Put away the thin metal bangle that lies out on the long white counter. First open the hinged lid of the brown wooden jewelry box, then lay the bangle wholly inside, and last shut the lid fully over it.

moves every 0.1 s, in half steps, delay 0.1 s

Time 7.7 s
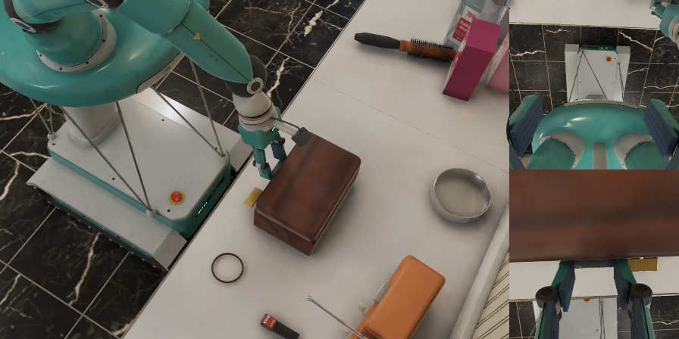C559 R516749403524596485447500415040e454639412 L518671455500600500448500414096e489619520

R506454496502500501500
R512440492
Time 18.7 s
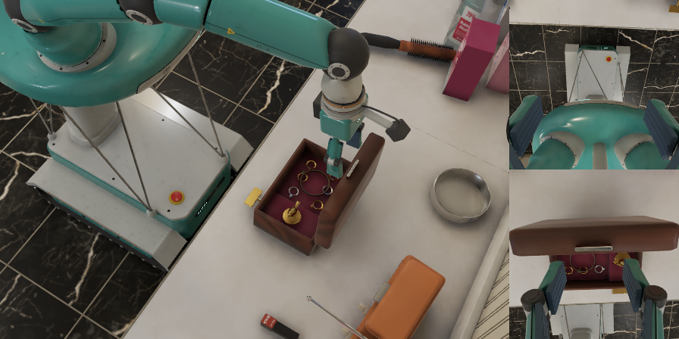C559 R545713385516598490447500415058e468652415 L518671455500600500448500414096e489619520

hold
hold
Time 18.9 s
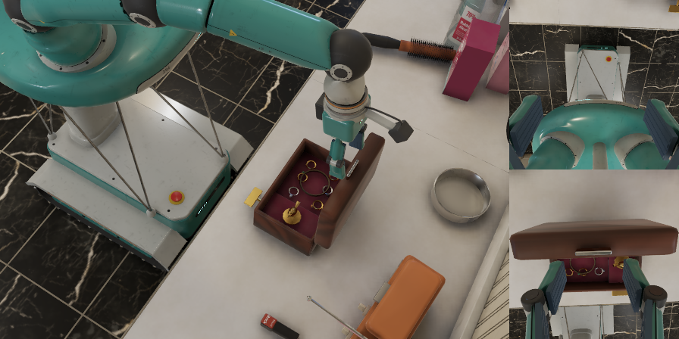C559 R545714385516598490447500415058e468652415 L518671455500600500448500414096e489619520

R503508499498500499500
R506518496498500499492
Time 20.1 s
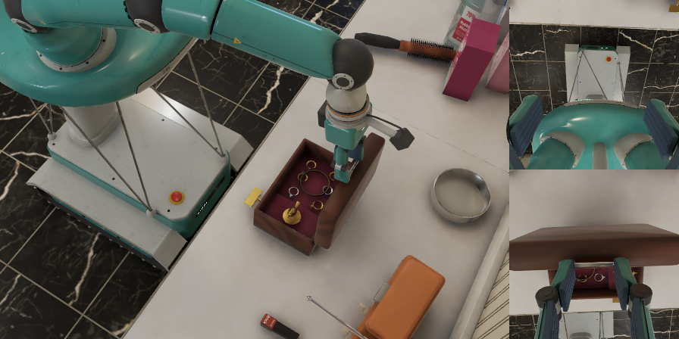C559 R546718384516598490447500415040e469655414 L518671455500600500448500414096e489619520

R486498507
R474498515499500497500
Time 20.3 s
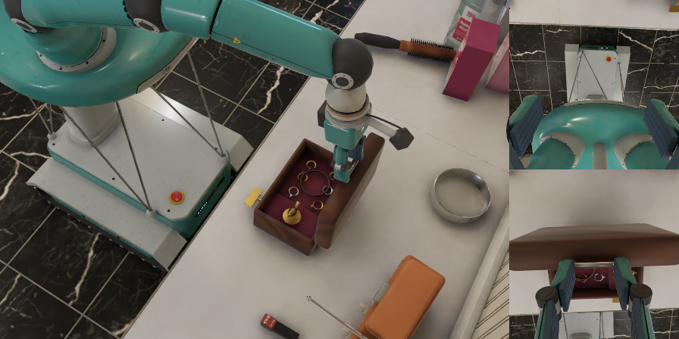C559 R545718385516598490447500415040e468653414 L518671455500600500448500414096e489619520

R461502525
R450508531499500497500 L497496501
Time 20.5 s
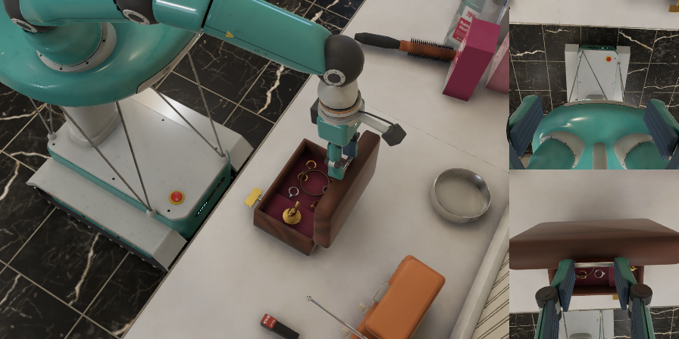C559 R542718387518598489447500415040e464647414 L518671455500600500448500414096e489619520

R441518536499500497500
R438528539498500499500
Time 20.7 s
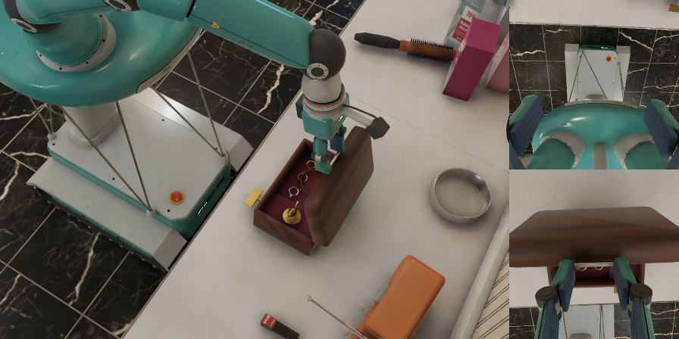C559 R536720391520597488447500415040e458641414 L517671455500600500448500414096e489619520

R439538537498500499500
R444544535499500497500
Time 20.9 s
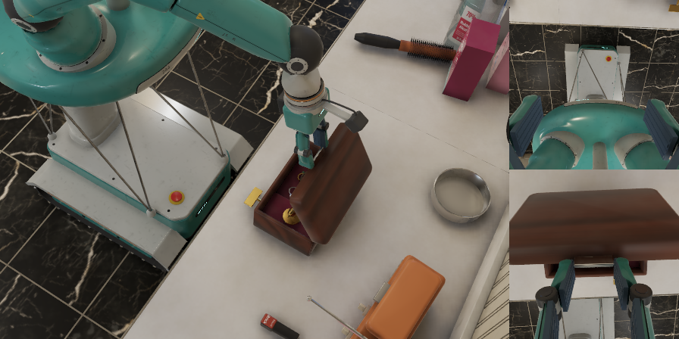C559 R529724395521597487447500415040e453637414 L517671455500600500448500414096e489619520

R450552531499500497500
R457556525499500497500
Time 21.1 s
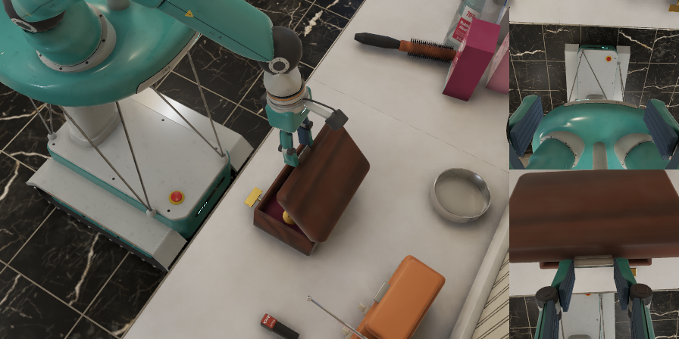C559 R523729399522597486447500415040e450635414 L517671455500600500448500414096e489619520

R465558522499500497504
R473558517498500499500
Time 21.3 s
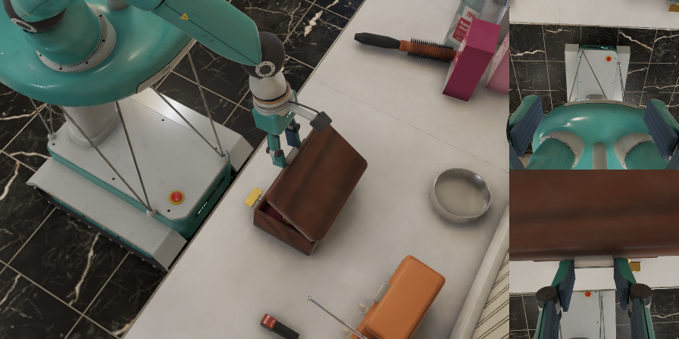C559 R519736401524596486447500415040e450635414 L517671455500600500448500414096e489619520

R482548512498500499500
R488538508
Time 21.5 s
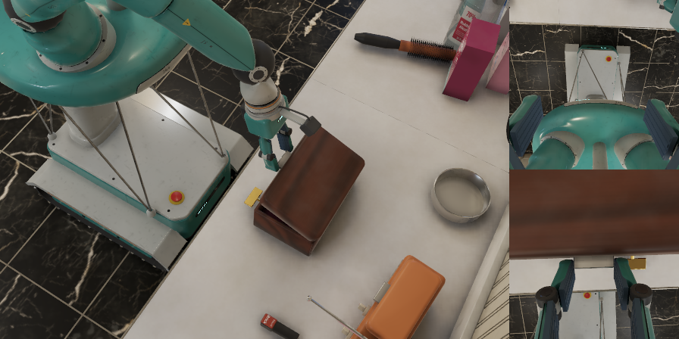C559 R517742402524596485447500415040e451636413 L517671455500600500448500414096e489619520

R491530505
R494524504500500500500
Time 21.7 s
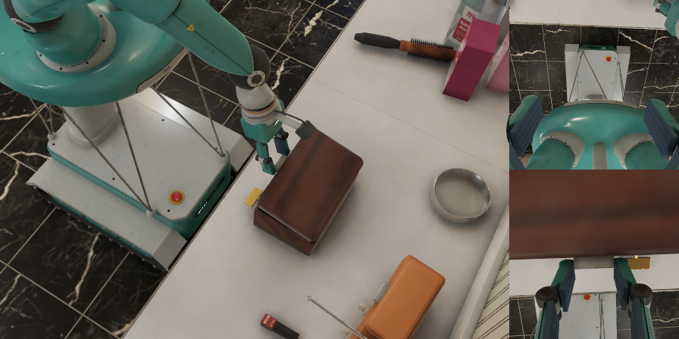C559 R516746403524596485447500415040e453638412 L517671455500600500448500414096e489619520

R495516502
R497510503
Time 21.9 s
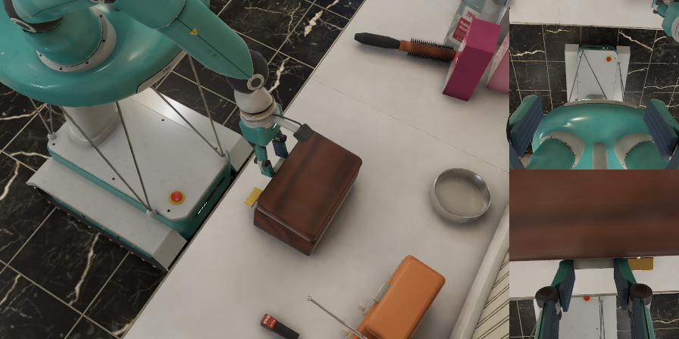C559 R516748403525596485447500415040e453639412 L518671455500600500448500414096e489619520

R497508503500500500500
hold
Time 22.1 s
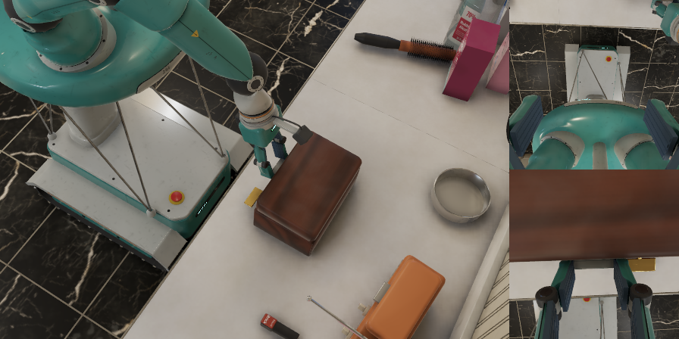C559 R516749403525596484447500415040e454639412 L518671455500600500448500414096e489619520

R497502501500500500500
R497502501
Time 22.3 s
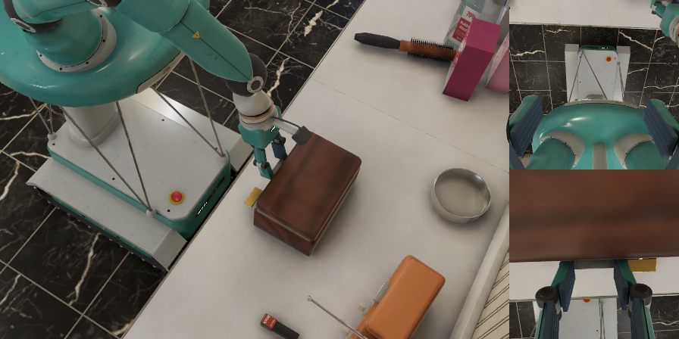C559 R516750403525596484447500415040e454640411 L518671455500600500448500414096e489619520

hold
R497500501500500500518
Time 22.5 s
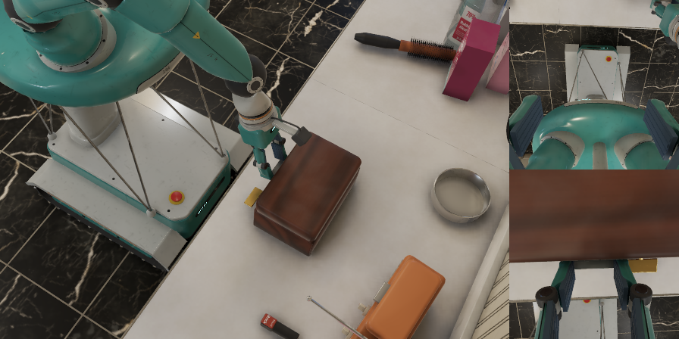C559 R516750403525596484447500415040e454640411 L518671455500600500448500414096e489619520

R497500501
R497500501
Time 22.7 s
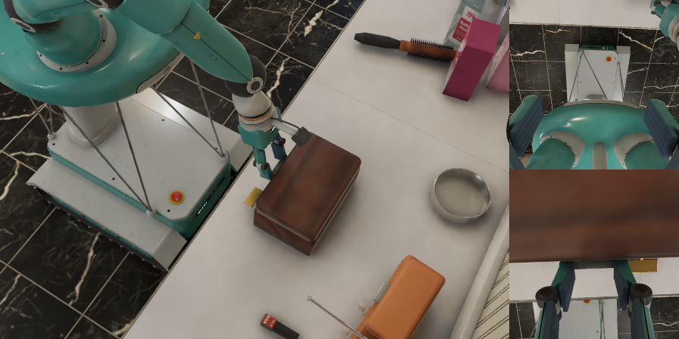C559 R516750403525595484447500415040e454640411 L518671455500600500448500414096e489619520

hold
hold
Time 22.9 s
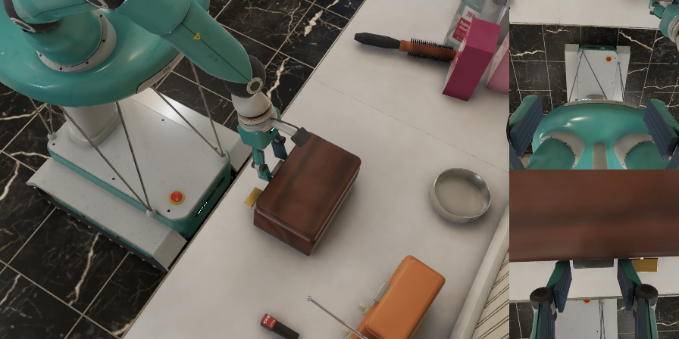C559 R516751403525596484447500415057e454640411 L518671455500600500448500414096e489619520

hold
hold
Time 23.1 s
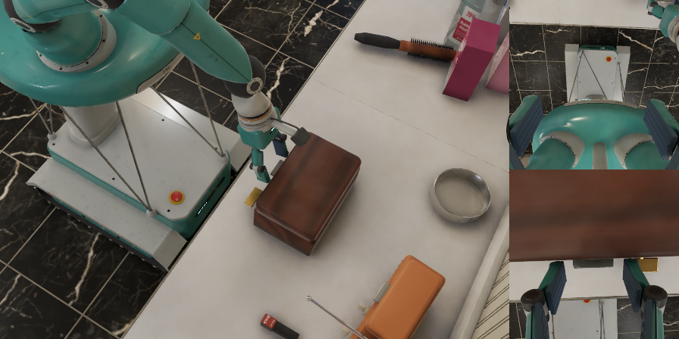C559 R516751403525596484447500415058e454640411 L518671455500600500448500414096e489619520

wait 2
R493480506501500503538
R485460509502500505500
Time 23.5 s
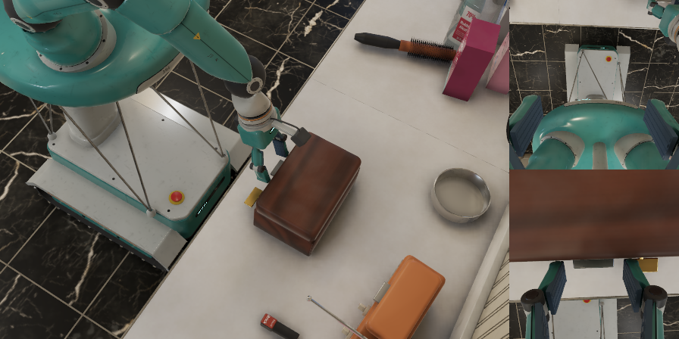C559 R515750403525596485447500415058e454639412 L518671455500600500448500414096e489619520

R479436513505500509500
R477420514507500509500
